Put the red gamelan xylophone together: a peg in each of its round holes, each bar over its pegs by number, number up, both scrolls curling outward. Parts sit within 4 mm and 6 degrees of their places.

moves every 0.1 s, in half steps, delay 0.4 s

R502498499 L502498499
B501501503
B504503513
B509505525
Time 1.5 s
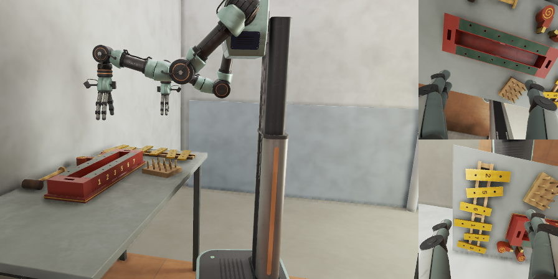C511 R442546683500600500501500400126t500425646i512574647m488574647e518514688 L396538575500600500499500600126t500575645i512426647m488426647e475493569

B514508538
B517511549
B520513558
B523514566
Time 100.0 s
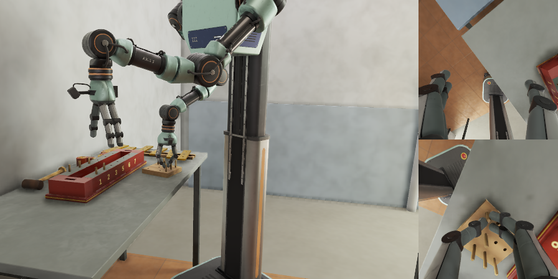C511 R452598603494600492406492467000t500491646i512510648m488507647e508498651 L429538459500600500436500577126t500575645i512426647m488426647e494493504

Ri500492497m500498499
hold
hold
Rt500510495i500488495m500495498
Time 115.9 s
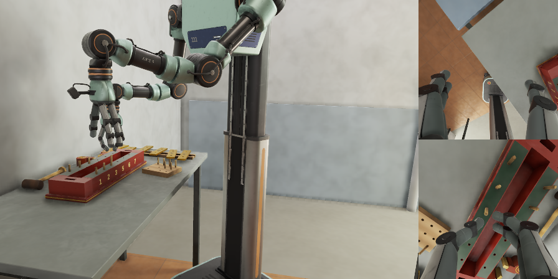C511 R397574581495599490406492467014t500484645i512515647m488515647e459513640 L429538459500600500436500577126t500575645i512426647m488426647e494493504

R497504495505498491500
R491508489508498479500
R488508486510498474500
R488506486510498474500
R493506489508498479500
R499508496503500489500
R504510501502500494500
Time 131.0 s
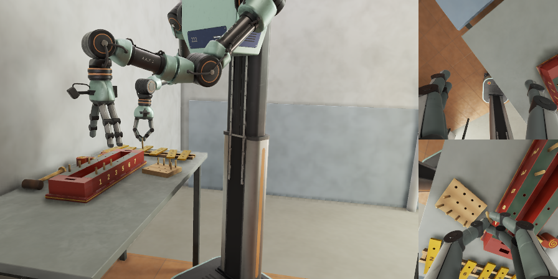C511 R419569610495600492405493471000t500495645i512510647m488502644e463490678 L429538459500600500436500577126t500575645i512426647m488426647e494493504

R401502481501504502500
R411510482501504502500
R431520486
R449528489
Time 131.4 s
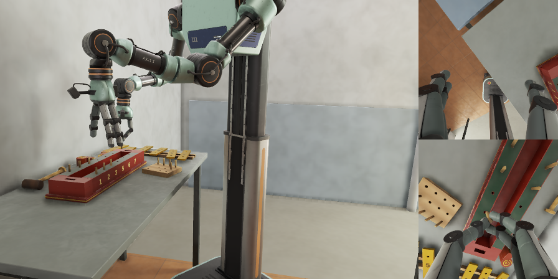C511 R396569606495600492404493473000t500495645i512510647m488502644e449496668 L429538459500600500436500577126t500575645i512426647m488426647e494493504

R475528494
R494522500
R503514503
R503510503t500513494i500482492
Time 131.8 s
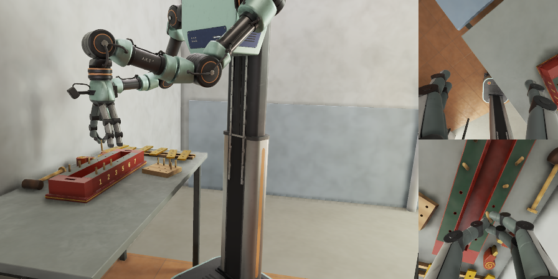C511 R378573603494600493403493475000t500495645i512510647m488502644e442502656 L429538459500600500436500577126t500575645i512426647m488426647e494493504

R501508502
R502506501
R502502501
R502500501t500511495i500484493m500496498
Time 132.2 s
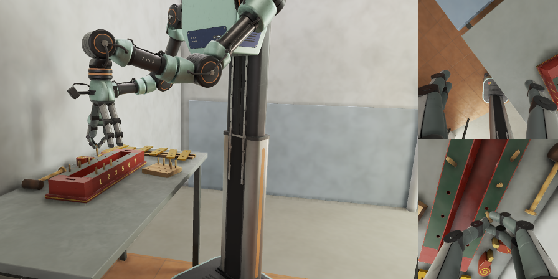C511 R376578603494600493403492475000t500495645i512510647m488502644e442503653 L429538459500600500436500577126t500575645i512426647m488426647e494493504

Rt500506498i500488495m500499500
Rt500504498i500489495m500501500
Rt500505498
hold
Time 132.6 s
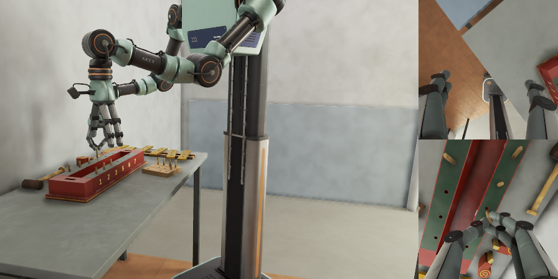C511 R375579603494600493403492475000t500494645i512509647m488501644e442504653 L429538459500600500436500577126t500575645i512426647m488426647e494493504

Ri500490496
hold
hold
hold
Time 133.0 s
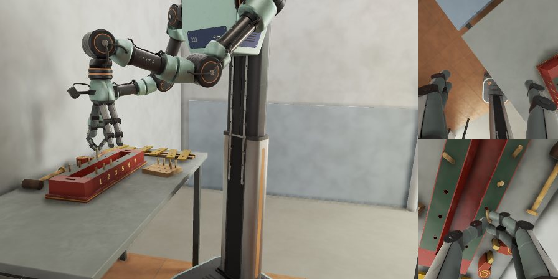C511 R375579603494600493403492475000t500493646i512509647m488503644e442504653 L429538459500600500436500577126t500575645i512426647m488426647e494493504

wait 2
R506502495502500499500
R507504492506500500500
R507504492
R504504495504500501500
R504506499
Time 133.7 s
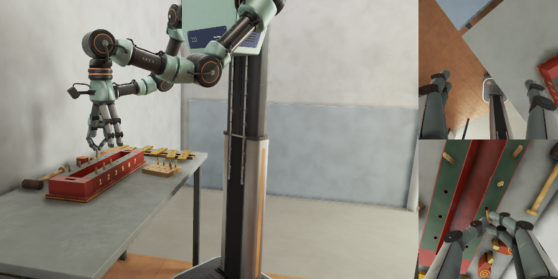C511 R376580603494600494403493475000t500493646i512509647m488503644e442504652 L429538460500600500436500577126t500575645i512426647m488426647e494493504

R504506501
R504506501
R504506501
R504506501t500508496i500489495m500498499
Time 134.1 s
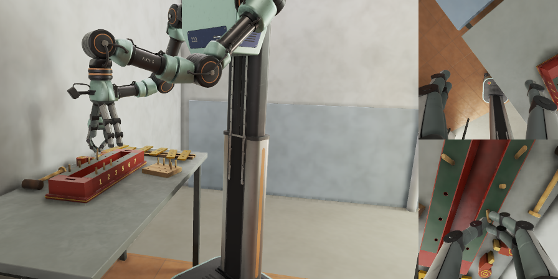C511 R376581601494600497403493475000t500493646i512509647m488503644e443506649 L429538459500600500436500577126t500575645i512426647m488426647e494493504

Rt500509496i500488495m500496499
Rt500511495i500486494m500495498
Rt500512494i500485493m500494497
Rt500510496i500488495m500496498
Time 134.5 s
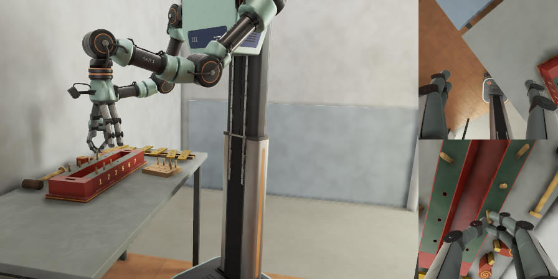C511 R376582601494600497403493475000t500493645i512509646m488503644e444506648 L430538459500600500436500577126t500575645i512426647m488426647e494493504

R502502501t500503499i500496499m500499500
R502498501t500499500i500501500m500502500
Rt500498500i500502500m500503500
Rt500497500i500503500m500504500
Rt500496500i500504500m500505501
Rt500492500i500506500m500508502
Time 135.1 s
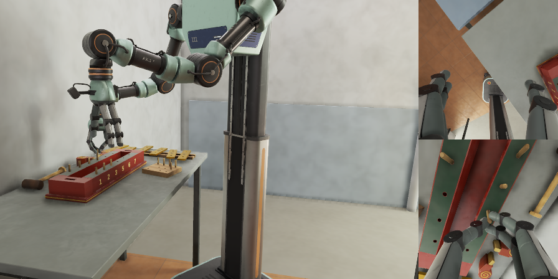C511 R376582601494600497403493475000t500493646i512510647m488502644e443506648 L430538459500600500436500577126t500575645i512426647m488426647e494493504

R504494501t500494500i500504500m500508502
R504488501i500501500
R502478501502500494500i500499500m500504501
R500468500503500489500
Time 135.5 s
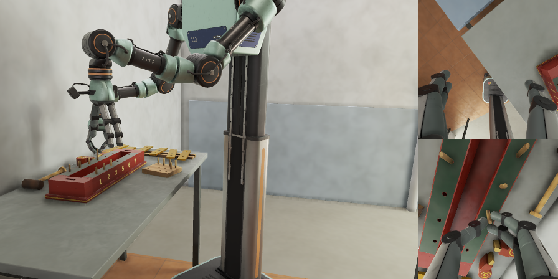C511 R376582601494600497403493475004t500489646i512514647m488506645e444506648 L429538459500600500436500577126t500575645i512426647m488426647e494493504

R491470495505500485500
R486482490506500481500m500501500
R483492487504500478500
R483498487504500480500
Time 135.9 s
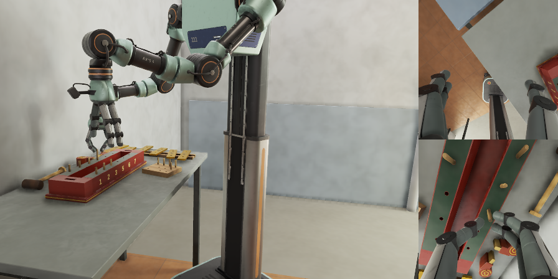C511 R376579602497600497403496475013t500484646i512516647m488513646e441505649 L429538459500600500436500577126t500575645i512426647m488426647e494493504

R490504493504500487500
R499508496502500492500
R504510501501500496500
R503510503
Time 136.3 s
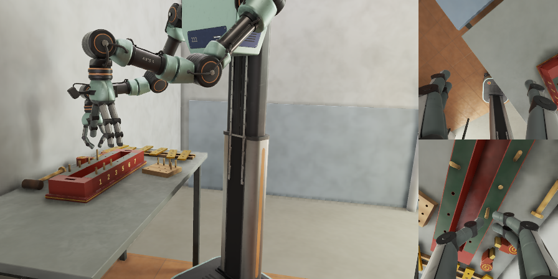C511 R373576600511599501404511475014t500484646i512515647m488514646e433505639 L429538459500600500436500577126t500575645i512426647m488426647e494493504

R506516502
R506520502
R508526502
R506528502
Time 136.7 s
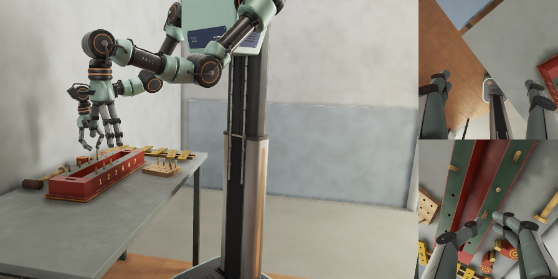C511 R372578599517599502405517475014t500484646i512515647m488515646e431505636 L429538459500600500436500577126t500575645i512426647m488426647e494493504

hold
hold
R503496503
hold
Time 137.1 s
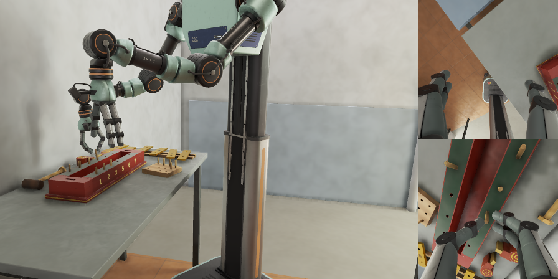C511 R373583599517599502405517475014t500484645i512515647m488515646e432505634 L429538459500600500436500577126t500575645i512426647m488426647e494493504

hold
hold
R499500498
R497502495
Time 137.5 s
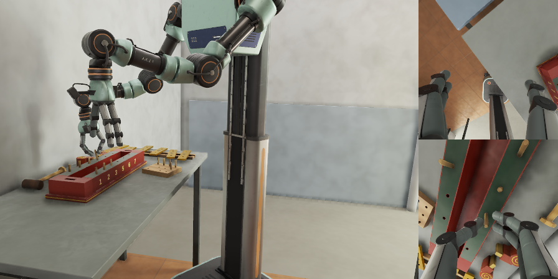C511 R373584600517599502405517475014t500484646i512515647m488515646e432505634 L429538459500600500436500577126t500575645i512426647m488426647e494493504

hold
R501498498
hold
hold
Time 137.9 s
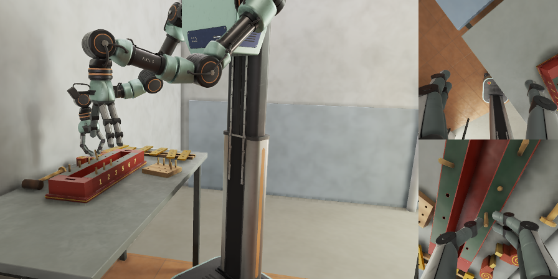C511 R373584599517599502405517475014t500483646i512515647m488515646e431505633 L429538459500600500436500577126t500575645i512426647m488426647e494493504

R500500500t500502499
R500502500
hold
hold
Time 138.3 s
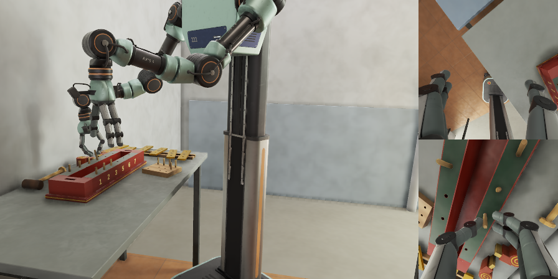C511 R372584599517599502405517475015t500483646i512515647m488515646e431505633 L429538459500600500436500577126t500575645i512426647m488426647e494493504

hold
R504500499t500503500
R504502499
hold
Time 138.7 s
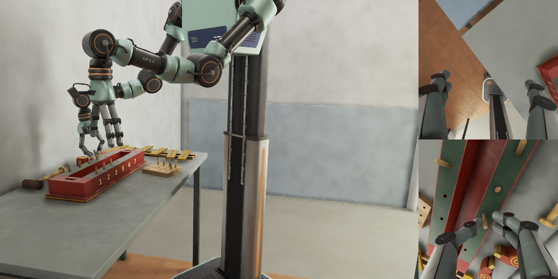C511 R372585599517599502405517475015t500483645i512515647m488515646e431505633 L429538459500600500436500577126t500575645i512426647m488426647e494493504

Rt500502499
hold
hold
R502498501
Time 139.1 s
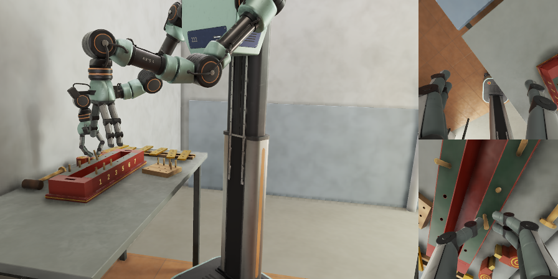C511 R372585599517599502405517475014t500484646i512515647m488515646e431505633 L429538459500600500436500577126t500575645i512426647m488426647e494493504

R504496501
R504492501
R502486501
R502476501
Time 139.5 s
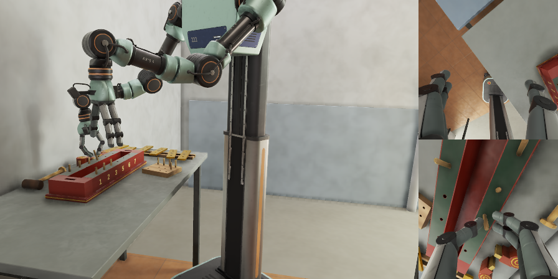C511 R372585599517599502405517475014t500484645i512515647m488515646e431505633 L429538459500600500436500577126t500575645i512426647m488426647e494493504

R502470501
R502466501t500499500
R504466501
R506470502499500502500
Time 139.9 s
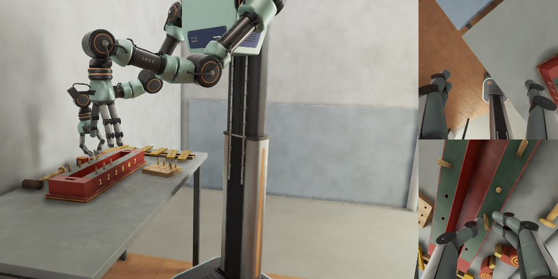C511 R372583599516599502405516475013t500485645i512515647m488515646e432505634 L429538459500600500436500577126t500575645i512426647m488426647e494493504

R507474504500500508500
R512484510496500520500
R519492512491500529500
R519496512491500529500
